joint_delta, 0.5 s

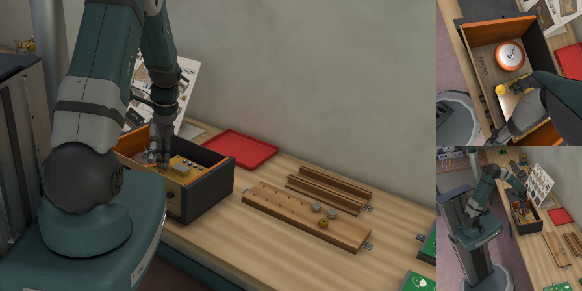R joints -90 34 108 38 0, 48 434 121, 0 -60 -80, 0 80 -60, 96, tips 15 -12 123, 21 106 124, 4 106 125. Torso joints 649. Base. Camera 335 -534 722, -12 87 -48, 99 16 5

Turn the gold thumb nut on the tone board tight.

R466483531486500500t500500500i500499500m499501500 B500500500
